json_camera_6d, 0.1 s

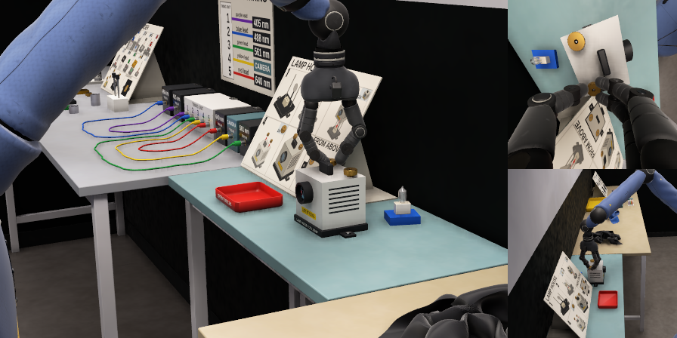R 151 -27 1658, 4 97 25, -100 4 -1, 11, tips 0 -18 176, 15 14 177, -15 17 177. Base. Camera 525, -3 -97 -25
{"arm": {"position": [0.151, -0.027, 1.658], "rotation": [0.017, 0.253, -0.967, -0.999, 0.044, -0.006], "gripper": 0.011, "thumb": [0.000, -0.018, 0.176], "index": [0.015, 0.014, 0.177], "middle": [-0.015, 0.017, 0.177]}, "base": [0.000, 0.000, 0.000]}

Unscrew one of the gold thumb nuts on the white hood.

{"arm": {"position": [0.151, -0.028, 1.660], "rotation": [0.032, 0.253, -0.967, -0.999, 0.049, -0.020], "gripper": 0.000, "thumb": [0.000, -0.003, 0.169], "index": [0.015, 0.005, 0.173], "middle": [-0.015, 0.005, 0.173]}, "base": [0.000, 0.000, 0.000]}
